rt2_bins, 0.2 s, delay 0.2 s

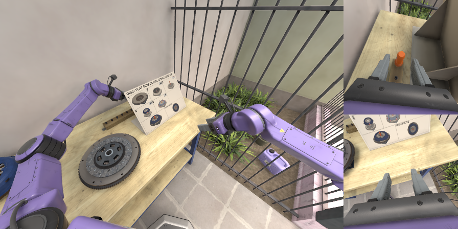R 508 -69 1036, 45 54 -71, 77 -64 0, 49. L 714 413 993, 66 -43 -62, -54 -84 0, 52. Base. Camera 132 15 1427, 72 14 -68, 19 -98 0

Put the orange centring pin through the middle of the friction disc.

0 128 128 128 128 128 128 121 135 122 116 128 128 127 148 128 128 128
